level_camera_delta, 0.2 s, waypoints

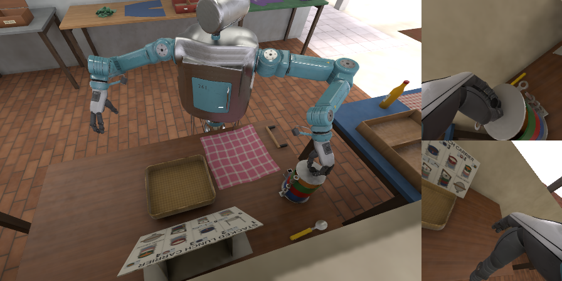R -434 588 566, -1 100 0, -23 0 -97, 96, tips 15 -12 123, 21 106 124, 4 106 125. L 417 656 372, 0 100 -3, -38 2 93, 15, tips 16 -28 124, 22 -62 125, 4 -56 125. Base. Camera 1664, 1 79 62, 100 -1 0

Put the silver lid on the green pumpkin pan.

R500500500500499500500t500500500 L502502500500503500486t500490497i499509497m500500500 B500500500
